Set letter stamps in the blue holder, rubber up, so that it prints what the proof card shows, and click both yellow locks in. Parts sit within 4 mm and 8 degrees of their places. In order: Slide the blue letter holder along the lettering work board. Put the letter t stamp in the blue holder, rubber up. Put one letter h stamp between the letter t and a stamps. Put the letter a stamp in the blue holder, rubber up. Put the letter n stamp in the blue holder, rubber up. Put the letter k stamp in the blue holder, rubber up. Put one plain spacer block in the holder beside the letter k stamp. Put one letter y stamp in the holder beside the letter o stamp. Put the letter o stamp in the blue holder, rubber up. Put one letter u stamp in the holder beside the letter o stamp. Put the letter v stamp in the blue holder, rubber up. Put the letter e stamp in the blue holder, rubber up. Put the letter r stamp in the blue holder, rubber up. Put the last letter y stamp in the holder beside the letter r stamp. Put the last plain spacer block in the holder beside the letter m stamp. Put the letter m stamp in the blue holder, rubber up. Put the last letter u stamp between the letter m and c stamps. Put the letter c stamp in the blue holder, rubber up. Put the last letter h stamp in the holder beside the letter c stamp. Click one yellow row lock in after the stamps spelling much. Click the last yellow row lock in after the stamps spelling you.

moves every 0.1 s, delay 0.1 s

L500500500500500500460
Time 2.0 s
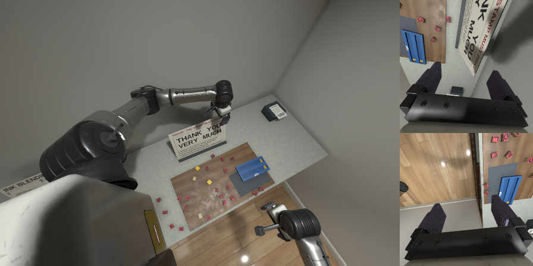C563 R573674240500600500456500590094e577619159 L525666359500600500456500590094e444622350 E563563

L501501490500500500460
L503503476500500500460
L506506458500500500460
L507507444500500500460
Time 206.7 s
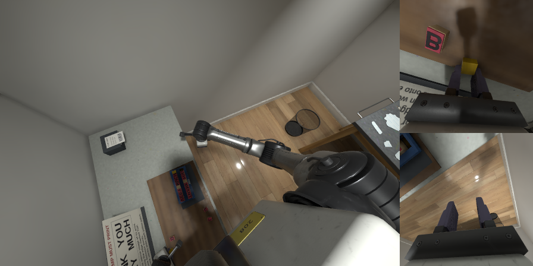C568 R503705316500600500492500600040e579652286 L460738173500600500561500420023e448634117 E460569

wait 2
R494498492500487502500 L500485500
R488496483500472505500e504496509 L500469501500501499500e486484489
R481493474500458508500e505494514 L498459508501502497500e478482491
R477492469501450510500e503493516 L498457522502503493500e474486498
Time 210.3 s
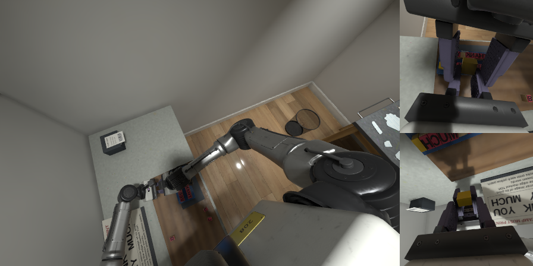C568 R455698255446583485525500403040e547641304 L457706256579558521526500403023e430648171 E460569

hold
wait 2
R500500500501500500460
hold
R500500500
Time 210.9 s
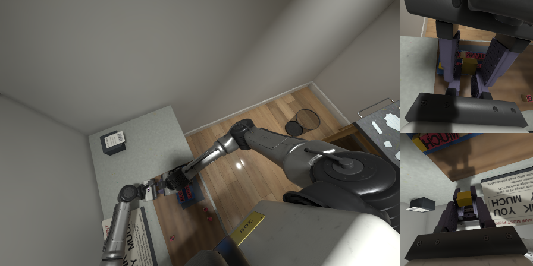C568 R455698255446583486525501403036e547641304 L457706256579557521526500403023e430648171 E460569

hold
hold
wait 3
L500500499500500500517
hold
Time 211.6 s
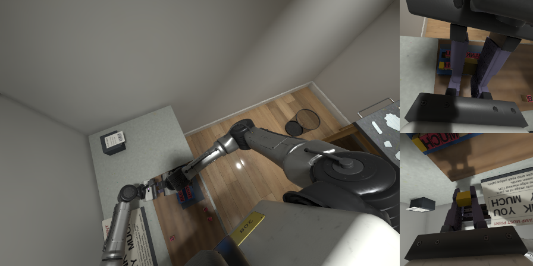C568 R455698255446583486526500403023e547641304 L457706256579558521526500403023e430648171 E460569

hold
L500500500
hold
hold
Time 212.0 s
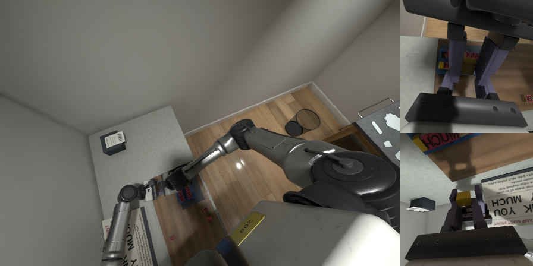C568 R455698255446583486525501403023e547641304 L457706256579558521526500403040e430648171 E460569

L494495499
L482487496
R502503504497505497500 L466487494497500510500
R506509513492515493500 L452496493493500526500
R511516524487527487500 L445506495489500540500
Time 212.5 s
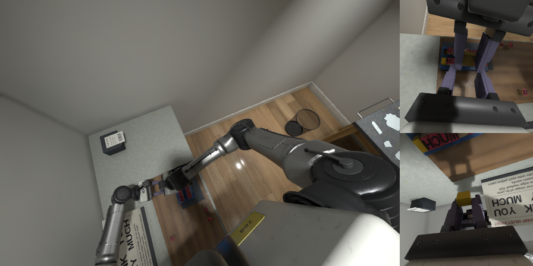C568 R456700258448585487516494401023e549642304 L444702253568571518526500403040e422643168 E460569

R517523532483537482500e514507493 L442514497487500549500
R519526536482544481500e513508491 L448515500488500548500
R520528539484548480500 L458512501490500540500
R520528537487548481500 L473507499493500526500
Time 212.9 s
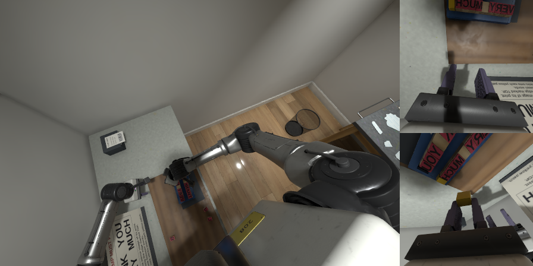C568 R462709271463593490462475411023e554645300 L424707253517598505526500403040e415638173 E460569

R519528536490547482500 L487503499497500512500
R517529530493541485500
R512529522496529489500e494505489
R506522512498517494500e493502494
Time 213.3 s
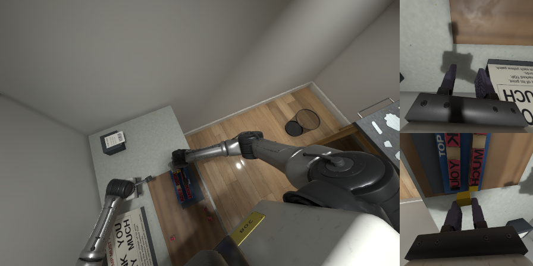C568 R470723285484598494410483459023e555649293 L419708253500600501526501403040e415638175 E460569

R502510505500507498500
hold
hold
hold
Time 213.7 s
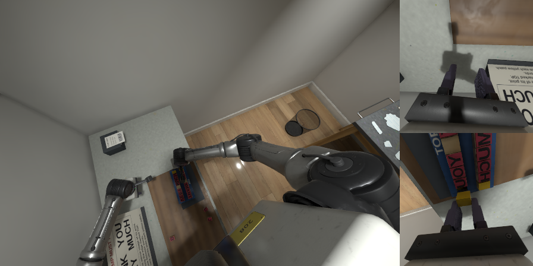C568 R471725287485599495408484465023e554649293 L419709253500600501526501403040e415638174 E460569

R500505500
R500511499499500500500
R501512496
R501510496
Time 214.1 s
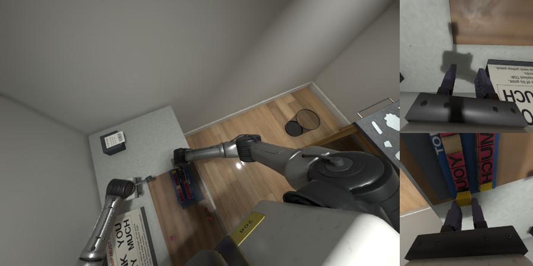C568 R471728286485599494408484465023e553650291 L419709253500600501526500403040e415638174 E460569

R501508497
R500506499
R501503501
R502502501501500499500
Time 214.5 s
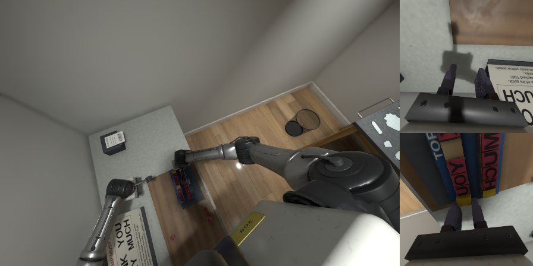C568 R471731285485599494408484465023e552650290 L419709253500600501526500403040e415638175 E460569

R501503501502500496500
R499505500503500493500
R499505501503500491500
R499503500503500490500
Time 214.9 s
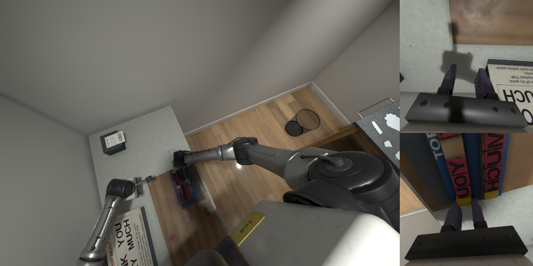C568 R471733285492600497407491465023e547650289 L419709253500600501526500403040e415638175 E460569

R499502500503500493500
hold
hold
hold
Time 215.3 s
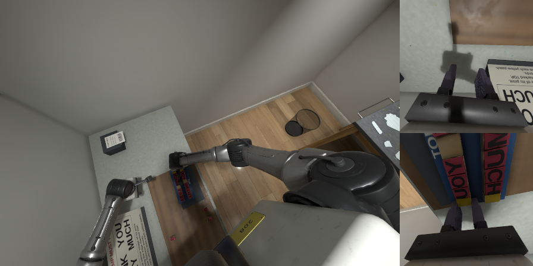C568 R471734286500600500406500465023e544649288 L419709253500600501526501403040e415638175 E460569

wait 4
R500500499
hold
hold
hold
R500503500
R500506500
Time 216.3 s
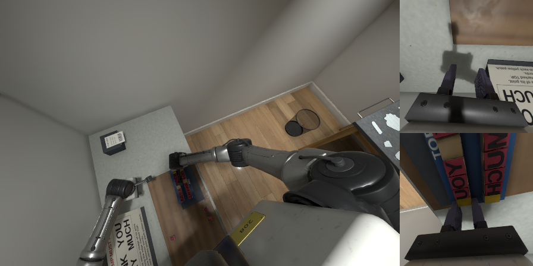C568 R471734285500600500406500465023e544650287 L419709253500600501526500403040e415638174 E460569

R500508500
R500511500
R500513500
R500514500
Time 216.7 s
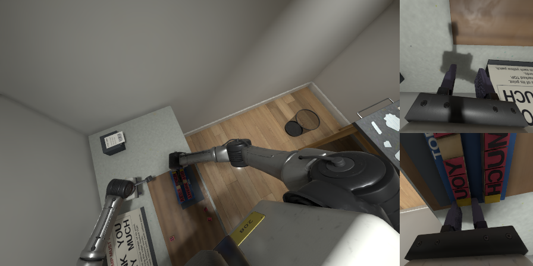C568 R471734285500600498407500464023e543649287 L420709253500600501526501403040e415638174 E460569

R500515500
R500514500
R500510500
R500507500
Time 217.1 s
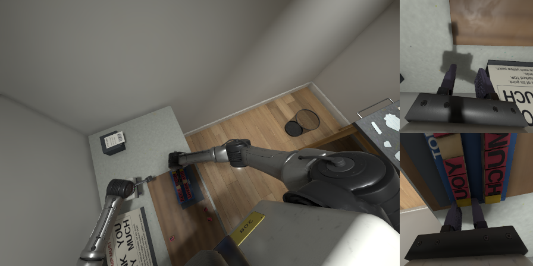C568 R471734285501600498407500464023e543650287 L420709253500600501526501403040e415638174 E460569

R500504500
R500502500
R500501500
hold
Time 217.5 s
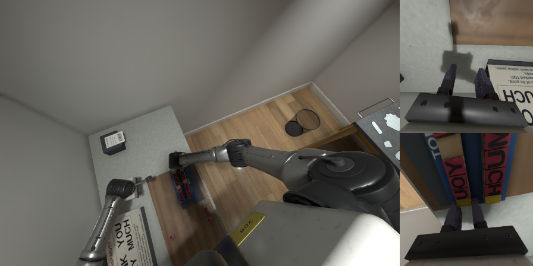C568 R466734286500600500407500464023e539649288 L415708253500600501526500404040e411638175 E460569

hold
R500501500500500500509
R500500500
R500498500
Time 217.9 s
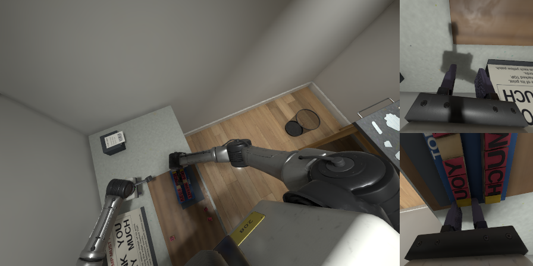C568 R471734285500600500407500465023e543650287 L419708253500600501526501403040e415638174 E460569

R500496500
R500497500
hold
hold
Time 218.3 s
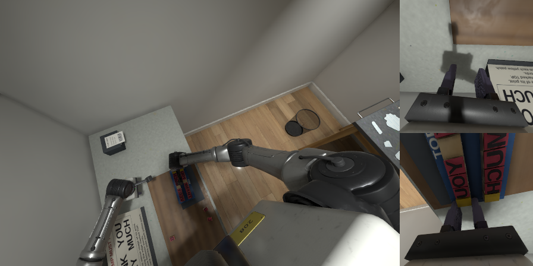C568 R471733285500600500406500465023e544650287 L419708253500600501526501403040e415638174 E460569

R500486500500500500490
R501472501499503499500e511497513
R508465505495515494500e512496514
R517468508490528488500e511497510 L502499502500501500500
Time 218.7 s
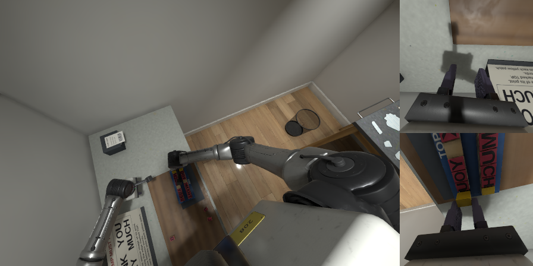C568 R472723286503600497404502473023e548649291 L419708253500600501526501403040e415638175 E460569

R524476510488539481500 L511496509501505500500
R528484512489545476500 L523493519503509499500
R527488512490547474500 L535489530505513498500
R523488511491546475500 L543485537507517498500
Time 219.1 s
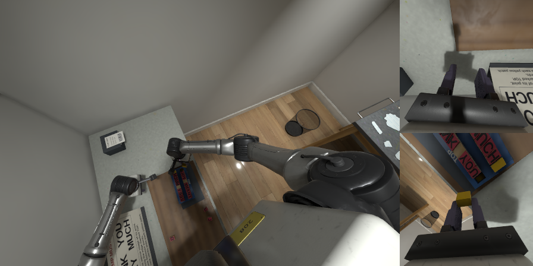C568 R483715291524593472410532531023e550649292 L428706260502600504514504401040e417639179 E460569

R517488509490546479500 L547483540508518498500e510505529
R510488507489546483500 L548483540508518498500e511504532
R503488505487545489500 L548483541508518499500e513504534
R497489502484542494500e512506492 L548483541509518499500e516503535
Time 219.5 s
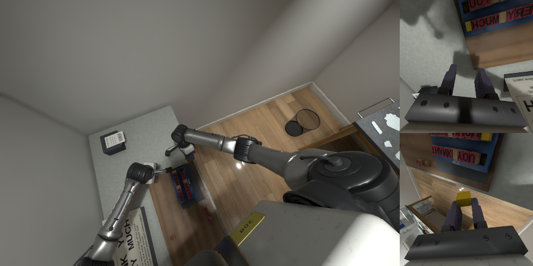C568 R488710294517580442457559569023e552651289 L448698277507599515488516402040e422641193 E460569

R493489500480540497500 L548483540509518500500e517501535
R489488500476539498500 L546484539509518500500e518499535
R488488500472536498500 L538486533507515500500e516499530
R489488500470531497500 L528490523505510500500e512499522
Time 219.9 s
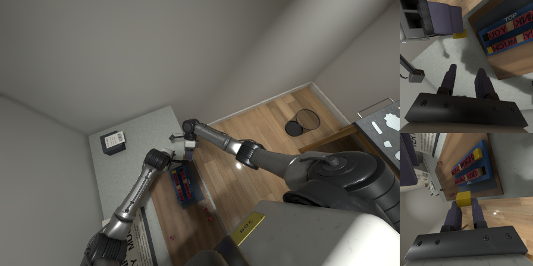C568 R483704294475550417502586552023e554653284 L468691294512596525463528411040e430642207 E460569

R491489501473523497500 L515495512503505501500
R493491501479515497500 L505498504
R496495501488508498500
hold
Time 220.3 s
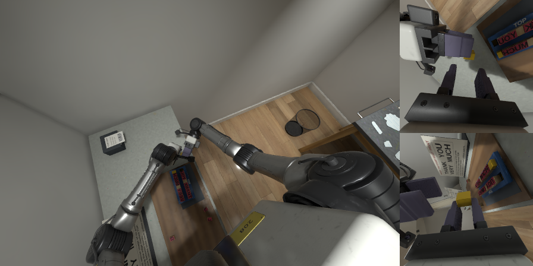C568 R481701295460529413513596527023e552654281 L471690296512596526460529413040e431641210 E460569

hold
hold
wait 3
L499501499
hold
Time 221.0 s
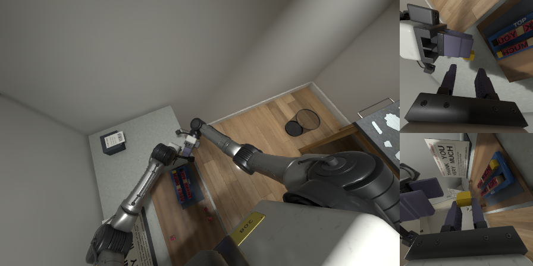C568 R481701295460529413513596527023e552654281 L471690296512596526460529413040e431641210 E460569

L500500500
hold
L500501501
L501511503500500499500
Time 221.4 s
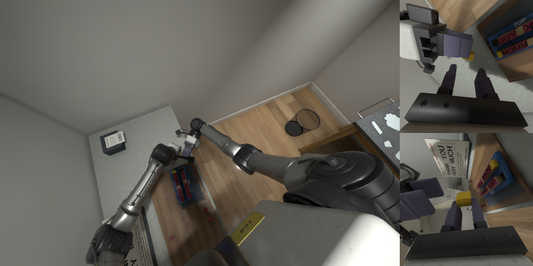C568 R481701295460530413513596527023e552654281 L471690296512596526460529413040e431641210 E460569

L503521505500499499500
L504525506
L503522507
L501514504
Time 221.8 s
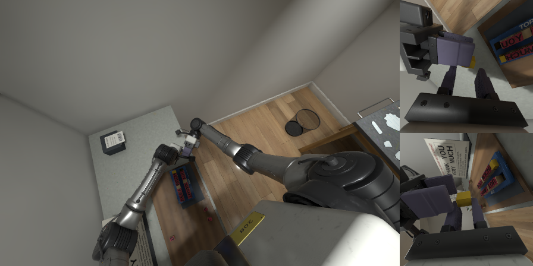C568 R481701295460530413513596527023e552654281 L472700299513596526461529413040e436643212 E460569

L501505501
hold
hold
L500500500500500500460
hold
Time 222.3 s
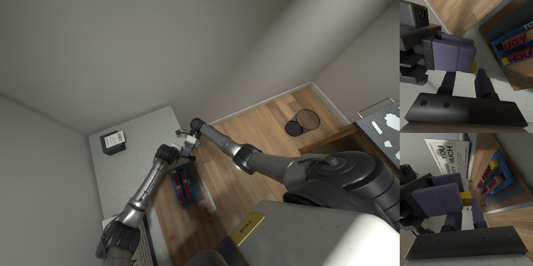C568 R481701295460530413513596527023e552654281 L472701299513596526461529413039e437643212 E460569

hold
hold
hold
hold
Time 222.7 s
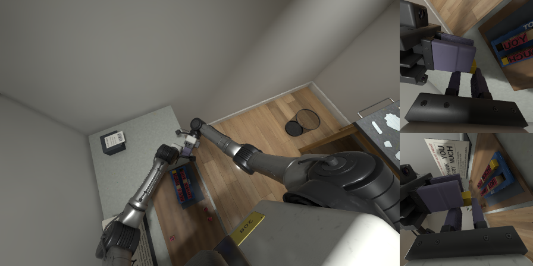C568 R481701295459530413513596527023e552654281 L472701299513596526461529413023e437643212 E460569

hold
hold
R500500500500500500517
hold
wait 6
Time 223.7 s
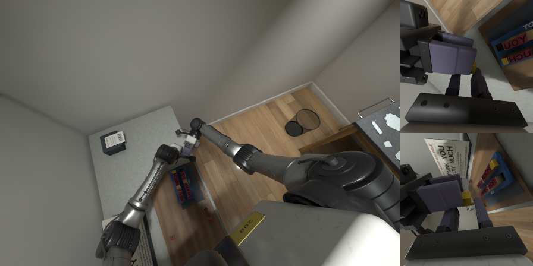C568 R481701295460530413513596527040e552654281 L472701299513596527461529413023e437643212 E460569

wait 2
R503498506
R509494519
R519494531510498500500 L500504498499504503500
R529499535526496498500 L499510494496512507500
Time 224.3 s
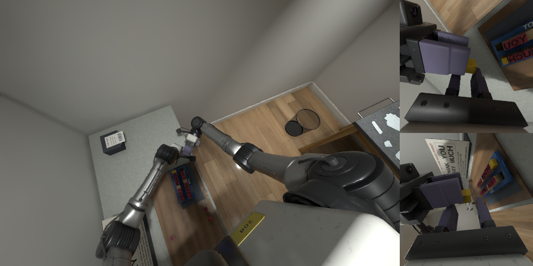C568 R484700300460531414513595528040e554652285 L472701299512596526460529413023e437643212 E460569

R536506533540492496500 L500519487492522512500
R538511529549488493500 L499528482488531517500e502491519
R538511528552484491500 L498533480486536518500e507491523
R539510528552481488500 L498536479483537516500e514493523
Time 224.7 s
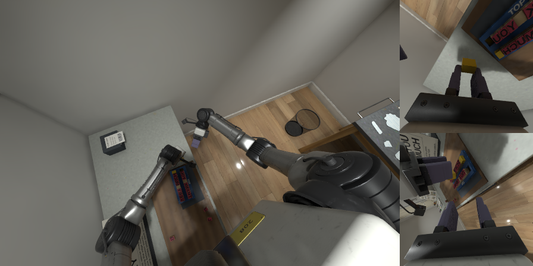C568 R500703315478584450509552585040e574652288 L471712292497600509423503436023e438640219 E460569

R535508526545482487500 L499534482485530512500e519497519
R528505520535485488500 L499529489490520507500
R517503514523490492500 L499519494494511503500
R508501506510495496500 L499509497
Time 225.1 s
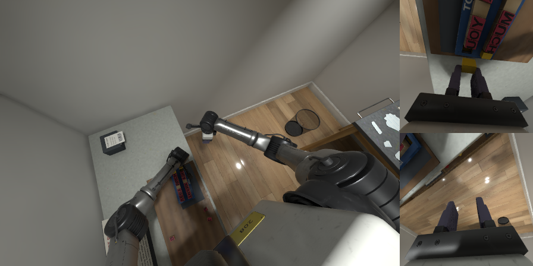C568 R512705323498600495493505600040e586649290 L471724287486599496408485464023e445640225 E460569

R502500502
hold
R499500500500501500500
hold
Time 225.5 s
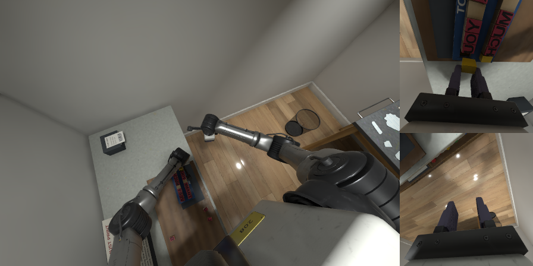C568 R513705324500600500491500600040e587648290 L471725286486599495407485466023e446640225 E460569

hold
L501505499501500501500
L502511498
L502512497
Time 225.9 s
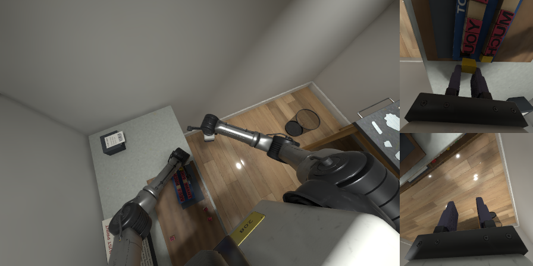C568 R513705324500600500492500600040e587648290 L471728286485599495407484466023e447641225 E460569

L501510497
L501508498
L501506499
L501503501
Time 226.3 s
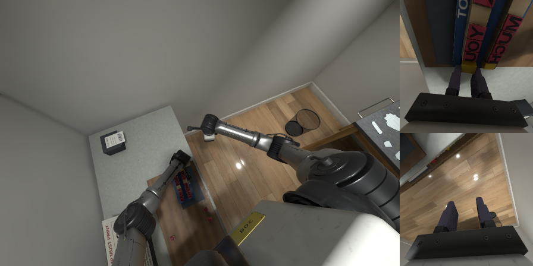C568 R513705324500600500492500600040e587648290 L472731285485599496408484465023e449641225 E460569

L501502501500500499500
L501503500501500496500
L500504500503500493500
L499505500504500490500
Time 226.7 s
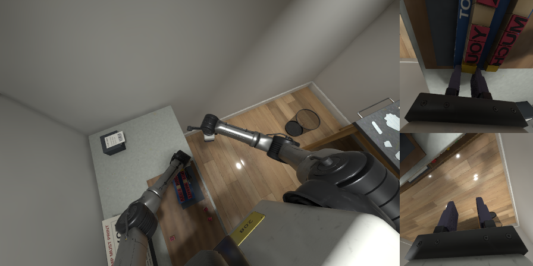C568 R513705324500600500492500600040e587648290 L472732285490599497407490465023e449642224 E460569

L499504501504500490500
L499503500502500494500
L499501500501500498500
L500500500
